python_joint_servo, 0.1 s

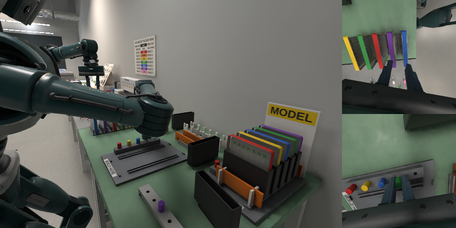R joints 72 23 -79 97 -106 96 -18, 442 -53 54, 0 0 -100, 100 0 0, 14. L joints 124 71 -103 134 -68 97 -45, 304 260 220, 0 0 -100, -95 31 1, 30. Torso joints 348. Base. Camera 149 -684 358, 53 80 -28, 84 -55 1
right.servo_j([1.258, 0.397, -1.373, 1.693, -1.849, 1.678, -0.321])
right.gripper.move(0.014)
left.servo_j([2.171, 1.235, -1.799, 2.331, -1.193, 1.690, -0.792])
left.gripper.move(0.030)
torso.move(0.348)
base.move(0.000, 0.000, 0.000)

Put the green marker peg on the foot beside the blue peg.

right.servo_j([1.253, 0.397, -1.376, 1.691, -1.853, 1.672, -0.323])
right.gripper.move(0.000)
